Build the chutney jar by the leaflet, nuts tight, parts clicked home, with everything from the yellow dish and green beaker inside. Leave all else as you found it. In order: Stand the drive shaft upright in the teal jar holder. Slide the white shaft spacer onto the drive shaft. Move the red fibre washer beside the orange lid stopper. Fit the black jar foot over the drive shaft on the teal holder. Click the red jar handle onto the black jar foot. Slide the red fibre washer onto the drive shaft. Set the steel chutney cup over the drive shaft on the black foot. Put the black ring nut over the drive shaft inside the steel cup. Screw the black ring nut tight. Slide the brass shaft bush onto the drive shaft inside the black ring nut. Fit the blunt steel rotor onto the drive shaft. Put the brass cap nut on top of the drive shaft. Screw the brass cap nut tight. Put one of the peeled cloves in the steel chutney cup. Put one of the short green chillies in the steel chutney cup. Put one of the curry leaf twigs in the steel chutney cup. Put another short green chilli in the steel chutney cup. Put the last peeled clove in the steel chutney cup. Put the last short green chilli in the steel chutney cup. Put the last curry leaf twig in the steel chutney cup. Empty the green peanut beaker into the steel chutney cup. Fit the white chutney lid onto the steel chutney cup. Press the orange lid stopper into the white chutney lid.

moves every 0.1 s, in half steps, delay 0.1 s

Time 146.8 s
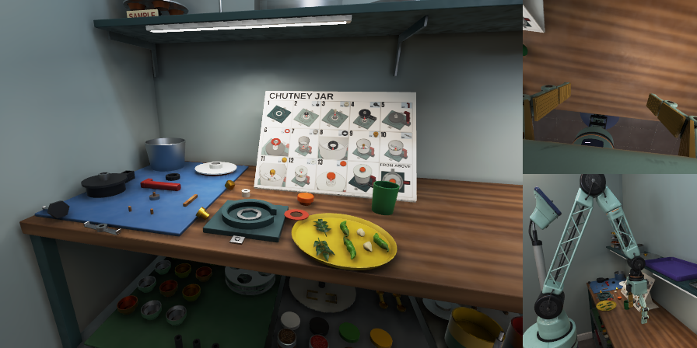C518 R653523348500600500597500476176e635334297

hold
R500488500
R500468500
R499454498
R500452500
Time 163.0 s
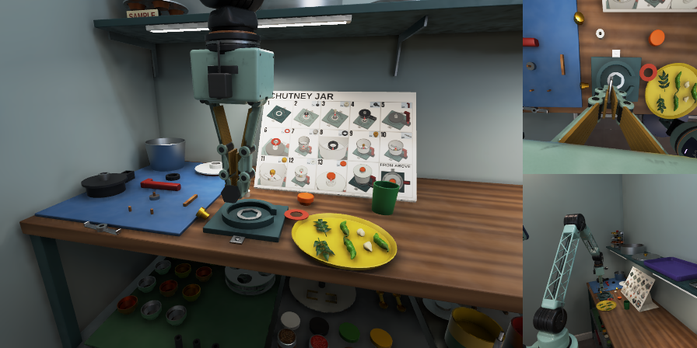C518 R494545369501600505591501458006e546377300

R593504493499538492500
R593506493501538491500
R595508495501538493500
R595508493501538493500
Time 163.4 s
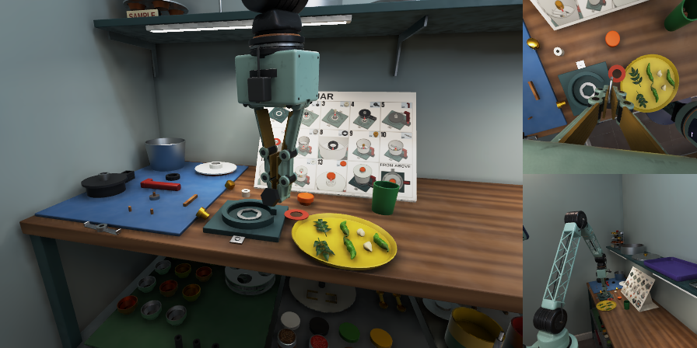C518 R512546368505600504578498437006e553375300

R595508495500538494500
R593508493501536493500
R595506495501536493500
R595506493503538492500
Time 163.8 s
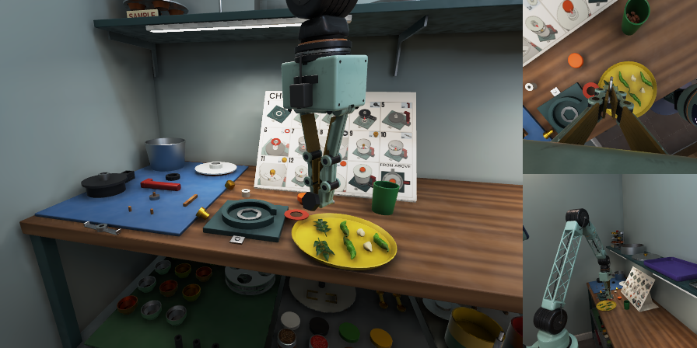C518 R532548366509600503557498418006e562372300

R595508495503538492500
R594508495503538492500
R594506495503538492500
R595506493503538492500
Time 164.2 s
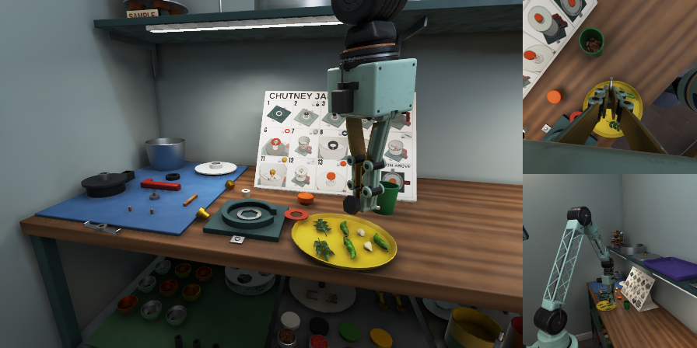C518 R553549364512599502531498405006e570369300

R591508494503536492500
R576516496501530493500
R558524497501522493500
R535528500501514493500
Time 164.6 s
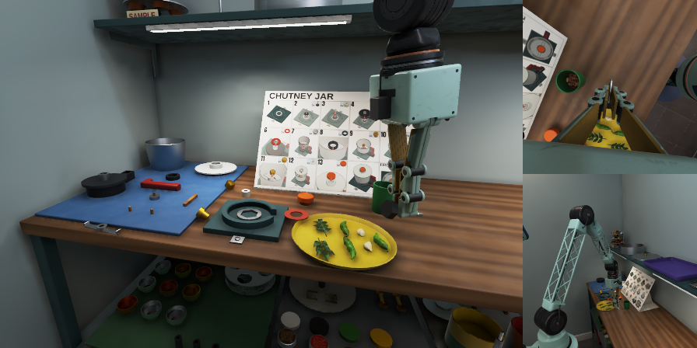C518 R571552363515599501507500400006e579368302

R518528501
R505522502501502497500
R501514502
R500506500
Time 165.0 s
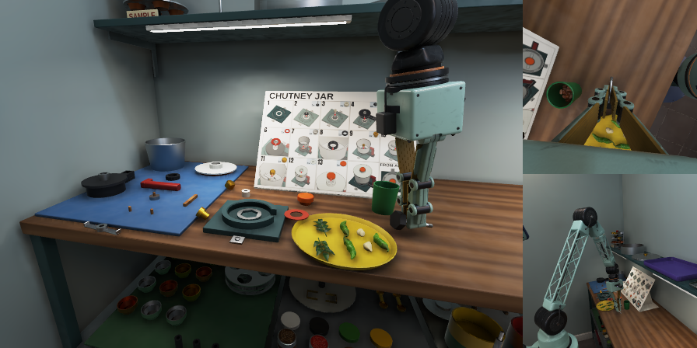C518 R574558363517599500502500400006e578371307

hold
hold
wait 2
R500504500
R499508498
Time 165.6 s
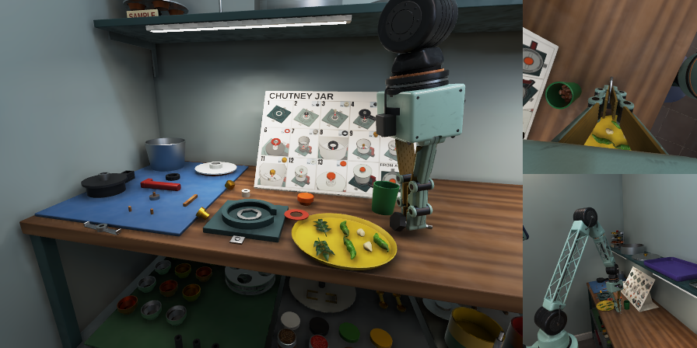C518 R574558363517599501502500400006e578372307

R499510498
R500506500
R498504501
hold
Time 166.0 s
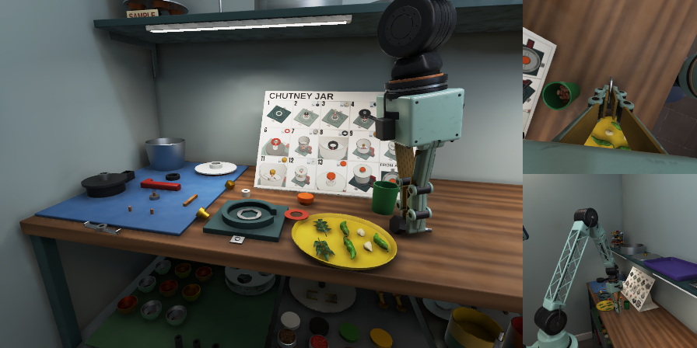C518 R574560363517599501502500400006e578373309

hold
hold
R500500500498500501514
hold
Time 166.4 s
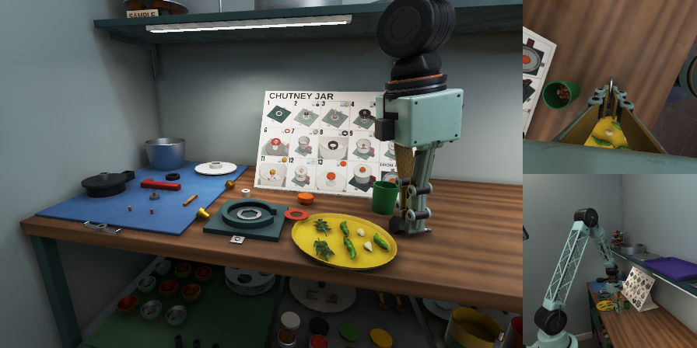C518 R574560363517599501502500400006e578373309

hold
hold
hold
hold
R500490500
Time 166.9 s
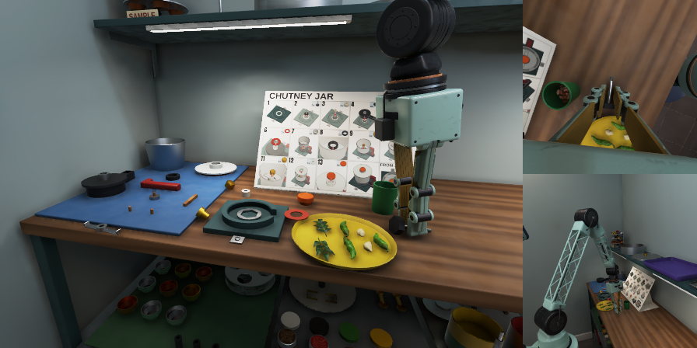C518 R574560363517599500502499400021e578373309

R502476499501500502500
R502460499502500506500
R504452500499500509500
R506460500498500516500
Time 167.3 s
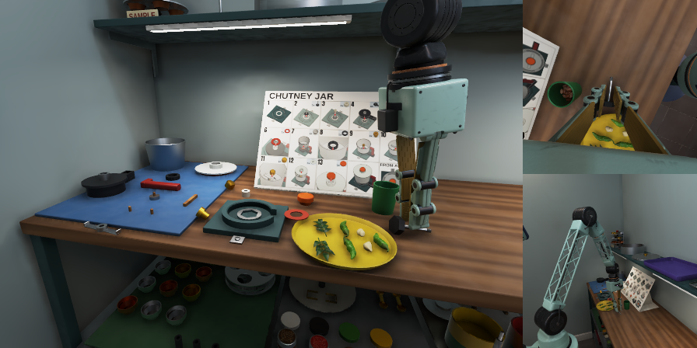C518 R574555363515599501502500400020e580370305

R506474500497500525500
R509486501498500531500
R511494500499502533500
R511498500499502533500
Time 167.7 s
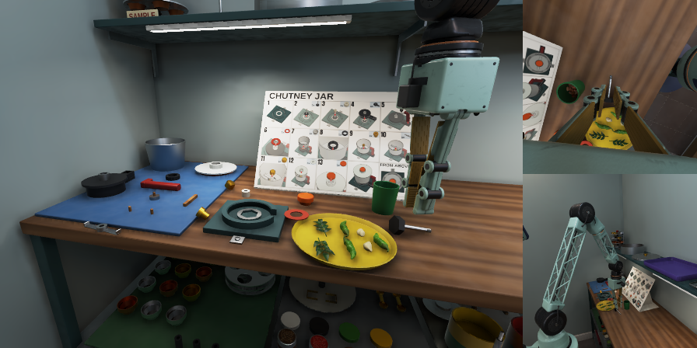C518 R576548362499600500503500400020e590365299

R511498500499500533500
R512498502499500533500
R512500502498500536500
R510498502498500538500
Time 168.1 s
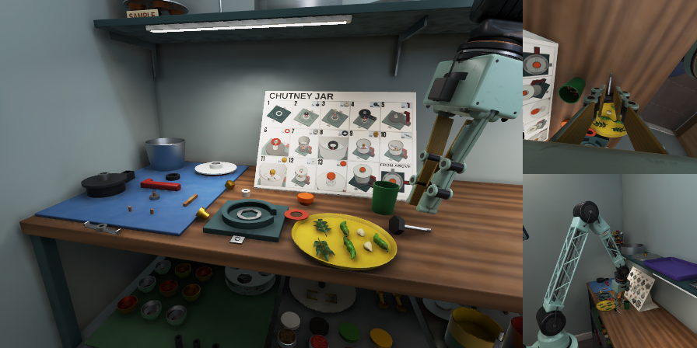C518 R578548362475597499502500400020e601366300

R512498502498500538500
R511498500499500539500
R511498500499500539500
R511498500498500538500
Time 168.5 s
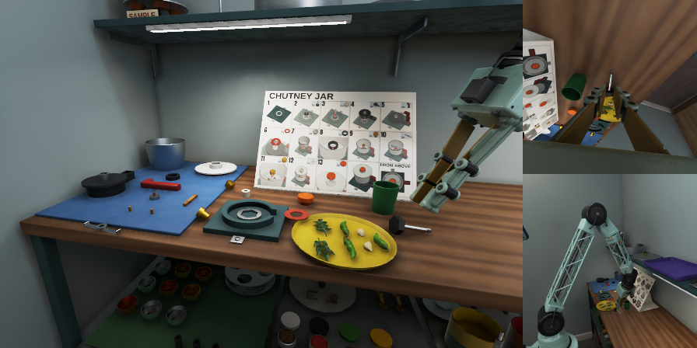C518 R580547363450587499502500400020e615370308

R511498500498500538500
R512500502498500538500
R513498499499498539500
R510498498498498538500
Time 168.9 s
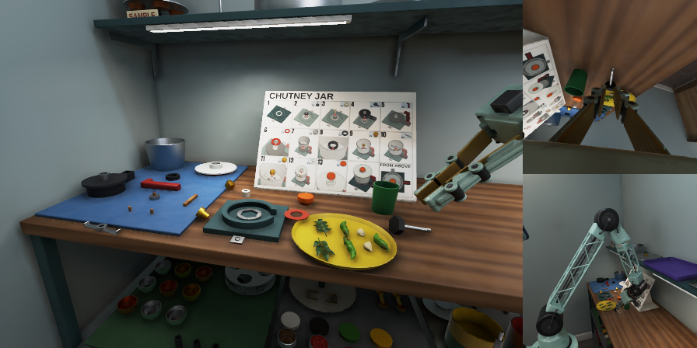C518 R583546363426568499502500400020e634382322

R511498500499500533500
R506502498499500529500
R499510498500500520500
R493516499498500512500
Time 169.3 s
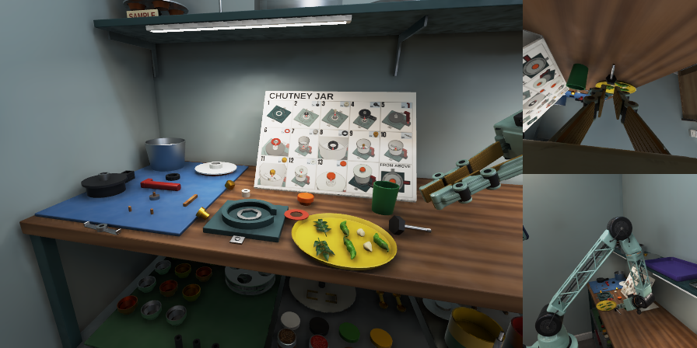C518 R585546363414551499502501400020e644390330

R490514498
R494512500
hold
hold
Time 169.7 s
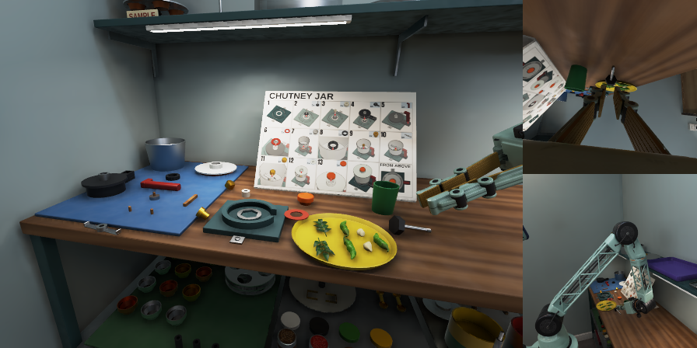C518 R583549363411547498502500400020e647396335

hold
hold
hold
R497506499500498500500
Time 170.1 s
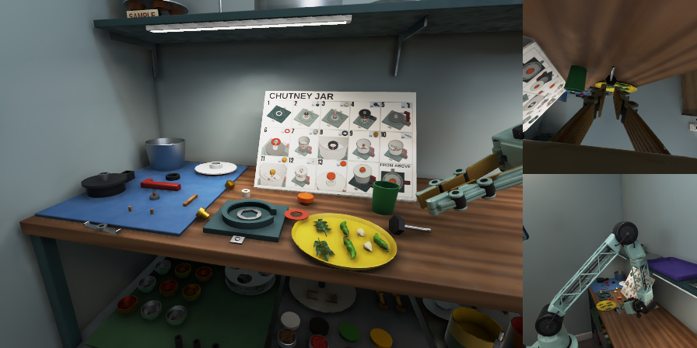C518 R583549363412547498502500400020e647396335

R495512498
R491522499500498500500
R488526498500498500500
R485530500
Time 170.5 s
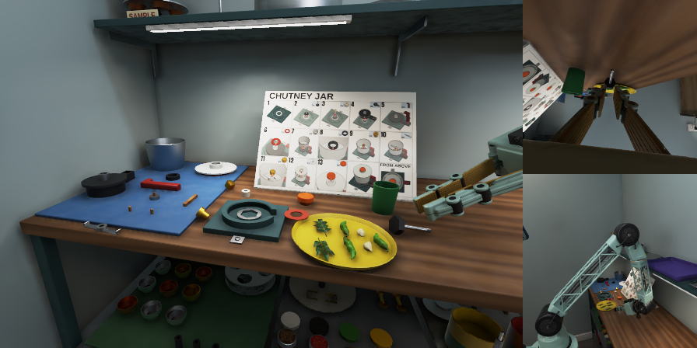C518 R582552363412547497503500400020e646398337

R484528498
R487524499
R489520500
R493514499
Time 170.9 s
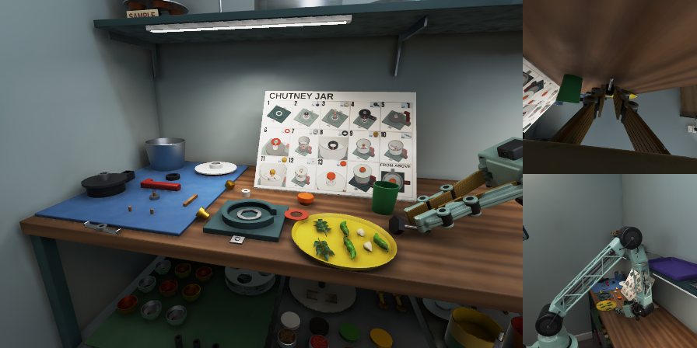C518 R579558363411546497504500400020e645403343

R496508500
R497502499
hold
hold
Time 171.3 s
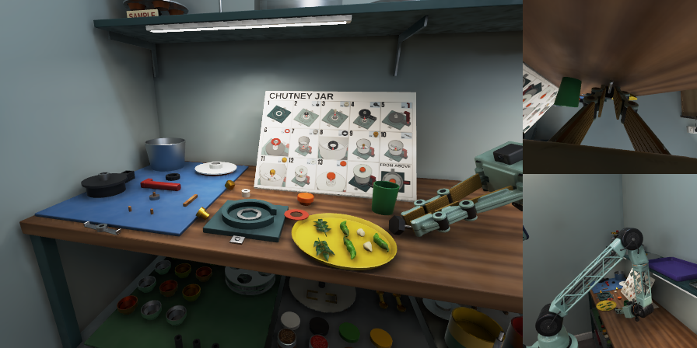C518 R578560363412547497504500400020e645404344

R500500500500500500480
hold
hold
hold
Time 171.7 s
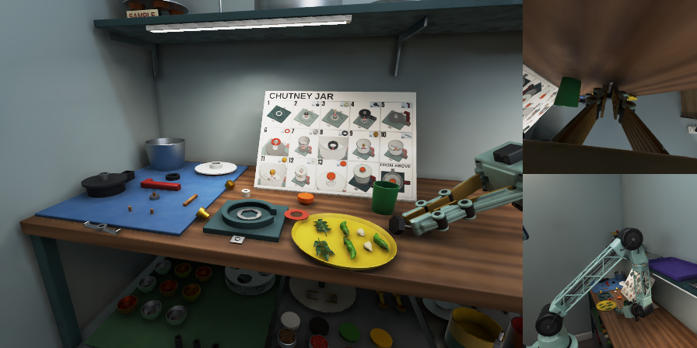C518 R578560362412547497504500400008e645404344

hold
hold
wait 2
R500492500
R498482501499500498500
